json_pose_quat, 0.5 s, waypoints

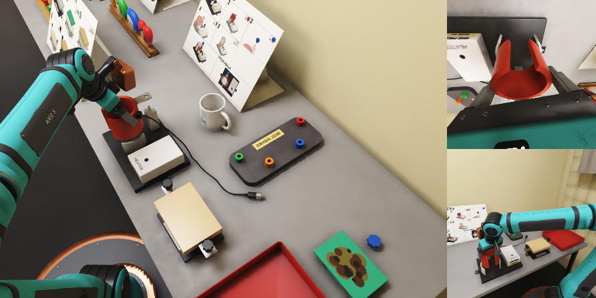R 239 385 139, 29 17 -94, -50 86 0, 102. Camera 344 -358 867, 15 58 -80, 96 -29 -2
{"arm": {"position": [0.239, 0.385, 0.139], "rotation": [0.167, -0.257, 0.951, 0.046], "gripper": 0.102}}

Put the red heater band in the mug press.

{"arm": {"position": [0.238, 0.385, 0.129], "rotation": [0.168, -0.257, 0.951, 0.046], "gripper": 0.091}}
